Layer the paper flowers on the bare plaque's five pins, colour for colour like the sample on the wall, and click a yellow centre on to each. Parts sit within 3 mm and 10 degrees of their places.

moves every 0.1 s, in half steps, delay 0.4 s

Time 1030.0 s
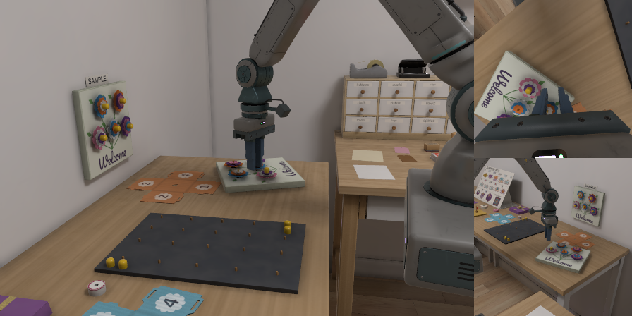C516 R508581488500600500438500422021e556458450

R433500400499494502500
R435500400
R433502400500496500500
R431502402500496500500
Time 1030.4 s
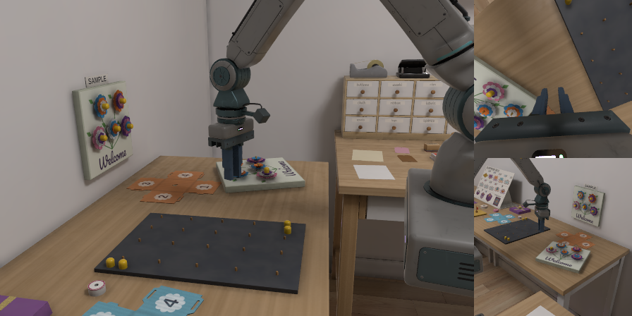C516 R494580468500600500440500420021e551460440

R431504402500494500500
R434504402499494502500
R434506402499496502500
R434508402499496502500
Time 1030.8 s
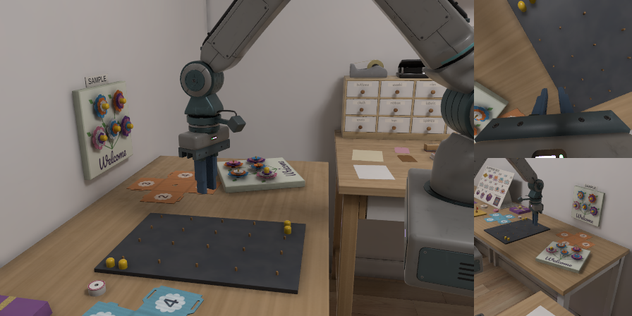C516 R481581448500600501443501418021e545464431

R434512402500496500500
R434514402500496500500
R436516406500496500500
R446520422499496502500
